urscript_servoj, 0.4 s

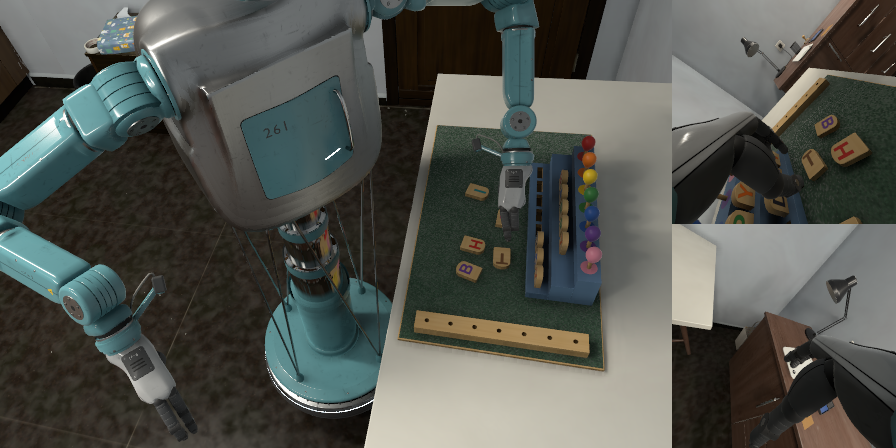R joints -31 70 19 126 48 -56 34, 366 -406 237, 0 0 -100, 100 0 0, 96, tips 15 -12 123, 21 106 124, 4 106 125. L joints 16 76 -64 105 145 -1 -96, 343 332 87, 20 -7 -98, -71 68 -19, 24, tips 15 -20 124, 15 -74 125, 7 -44 72. Torso joints 466. Camera 861 -284 1086, -58 25 -77, 52 84 -12
servoj([-0.5349, 1.2150, 0.3354, 2.2060, 0.8344, -0.9833, 0.5902]) # right
rq_move(0) # right
set_thumb([0.015, -0.012, 0.123]) # right
set_index([0.021, 0.106, 0.124]) # right
set_middle([0.004, 0.106, 0.125]) # right
servoj([0.2733, 1.3313, -1.1170, 1.8242, 2.5287, -0.0173, -1.6672]) # left
rq_move(192) # left
set_thumb([0.015, -0.020, 0.124]) # left
set_index([0.015, -0.074, 0.125]) # left
set_middle([0.007, -0.044, 0.072]) # left
set_torso([0.466])

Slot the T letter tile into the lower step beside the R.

servoj([-0.5354, 1.2162, 0.3352, 2.2055, 0.8348, -0.9820, 0.5908]) # right
servoj([0.5962, 1.1745, -1.3766, 1.5114, 2.4235, -0.5638, -1.2000]) # left
set_index([0.015, -0.073, 0.125]) # left
set_middle([0.007, -0.044, 0.074]) # left
